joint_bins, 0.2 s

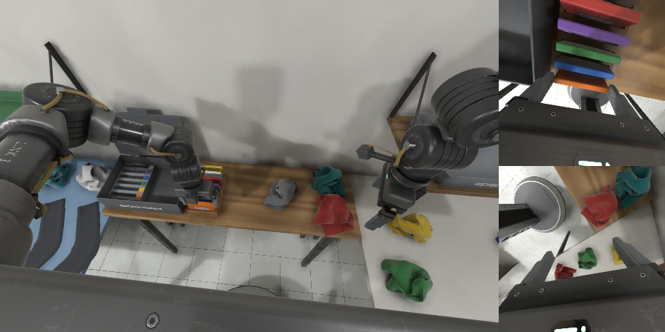R joints -57 146 41 137 -51 -1 112, 380 -270 302, 0 0 -100, 94 -34 0, 110. L joints 78 27 -119 101 -58 -17 162, 442 213 81, 0 0 -100, 0 -100 0, 99. Torso joints 892. Base. Head 6 54. Camera 123 7 778, 58 6 -81, 10 -99 0

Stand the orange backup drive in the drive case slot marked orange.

127 128 128 128 128 127 128 255 135 129 127 136 125 130 134 204 129 128 128 128 128 128
